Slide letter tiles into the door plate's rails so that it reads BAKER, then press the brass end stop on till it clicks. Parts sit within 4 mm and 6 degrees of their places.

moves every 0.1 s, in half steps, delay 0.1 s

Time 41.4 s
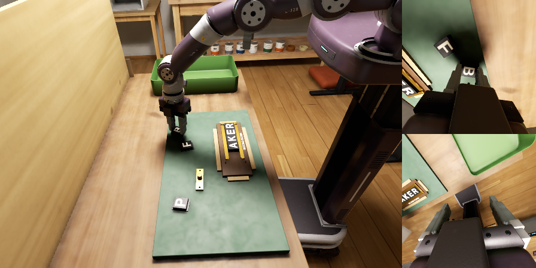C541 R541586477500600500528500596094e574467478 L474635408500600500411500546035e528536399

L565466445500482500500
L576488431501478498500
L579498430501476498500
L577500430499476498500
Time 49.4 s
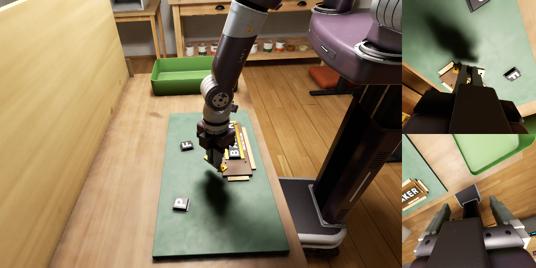C541 R542586477500600500528500596094e574467478 L506629364499600500424500565013e536508370

L564500530502406501500
L550512522500434500500
L530520512500464500500
L513512506
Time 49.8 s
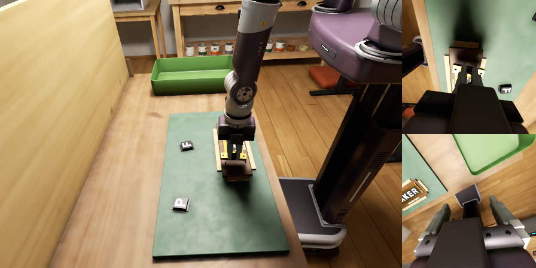C541 R542586477500600500528500596094e574467478 L519630369500600499400500504013e537505373

L503502503
L502498501501500498500
L502498501
hold
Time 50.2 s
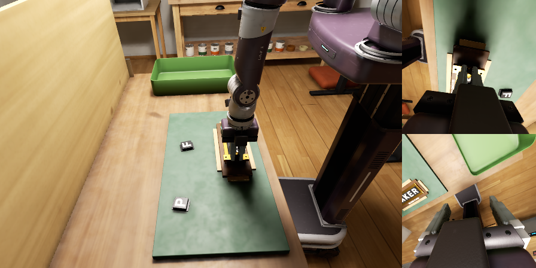C541 R541586477500600500528500596094e574467478 L521632370500600500400500498013e537506373

hold
L502504501499498502500
L502510499
L502510499
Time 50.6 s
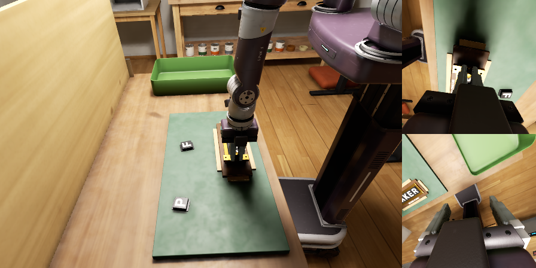C541 R542586477500600500528500596094e574467478 L521633370500600500400500497013e537507373

L500510500
L501510502
L502510501
hold
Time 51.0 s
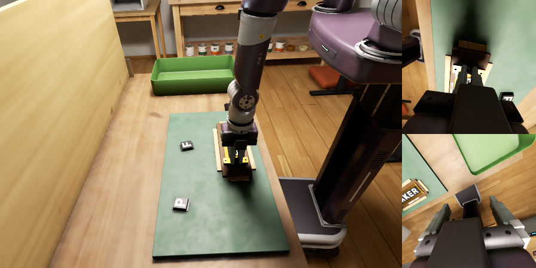C541 R542586477500600500528500596094e574467478 L521636370500600500400500497013e536510373

L502500501
hold
hold
L502506501
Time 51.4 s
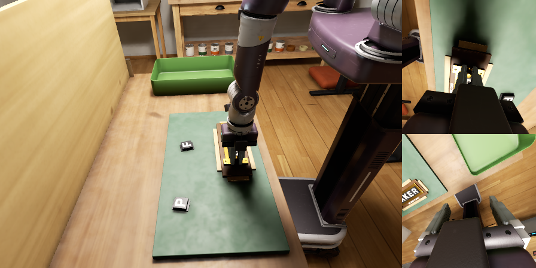C541 R542586477500600500528500596094e574467478 L521636370500600500400500497013e536510372

L502512501
L502516501
L502520501
L502520501
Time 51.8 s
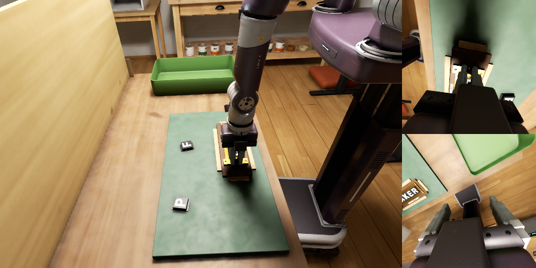C541 R542586477500600500528500596094e574467478 L521636370500600500400500497013e536511372

L502518501
L502510501
L502500501
L502494501
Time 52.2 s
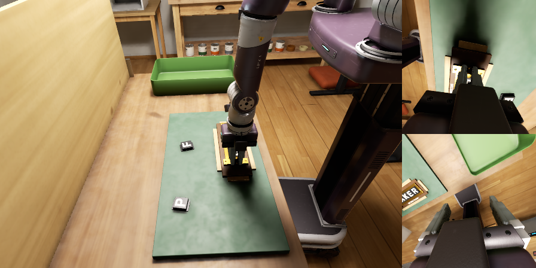C541 R542586477500600500528500596094e574467478 L521636370500600500400500497013e536511372

L502490501
L502488501
hold
hold
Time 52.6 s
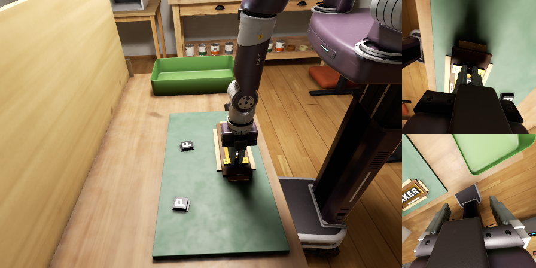C541 R542586477500600500528500596094e574467478 L521636370500600499400500497013e536510373

hold
hold
L501502502
L501506502502500501519
L502504501
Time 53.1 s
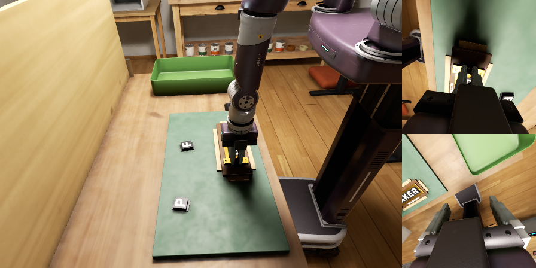C541 R542586477500600500528500596094e574467478 L521636370500600500400500497013e536510373

hold
hold
L502496501
L502486501
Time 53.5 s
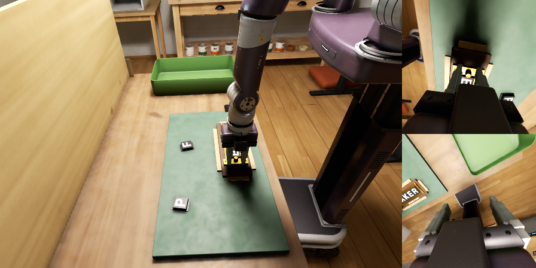C541 R542586477500600500528500596094e574467478 L521636370500600500400500497032e536510372

L504470501
L505446505
L508426510
L517418523
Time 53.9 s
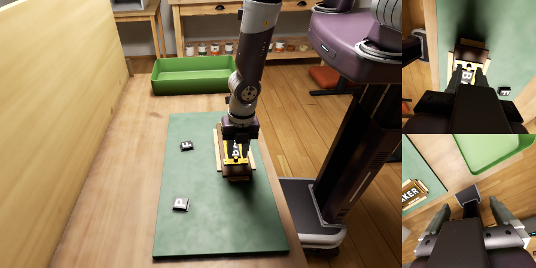C541 R541586477500600500528500596094e574467478 L521628370500600500400500497032e538504373

L526416536
L526422542
L526430540
L521448530
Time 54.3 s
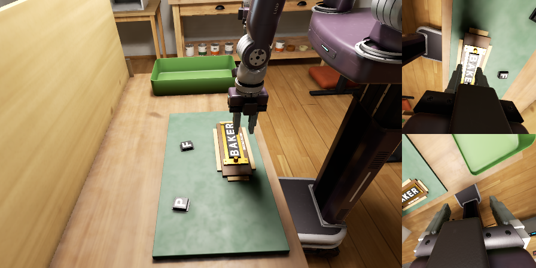C541 R542586477500600500528500596094e574467478 L526610378499600500400499497032e546488379

L513466520
L506484508
hold
hold
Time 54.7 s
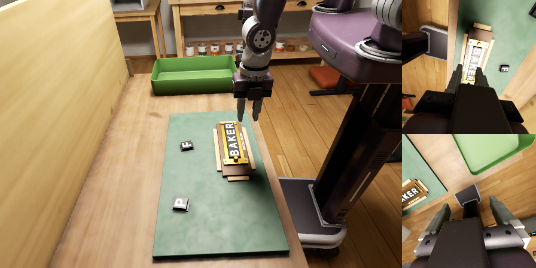C541 R542586477500600500528500596094e574467478 L528604381500600500400500497032e552481382

hold
hold
hold
hold
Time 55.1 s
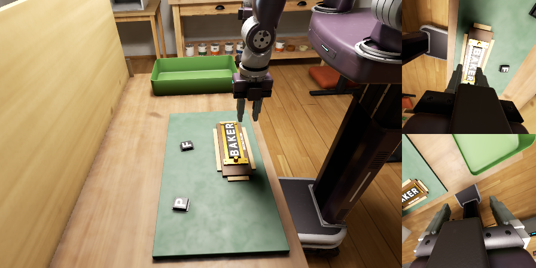C541 R542586477500600500528500596094e574467478 L528604381500600500400500497032e552481382

hold
hold
hold
hold
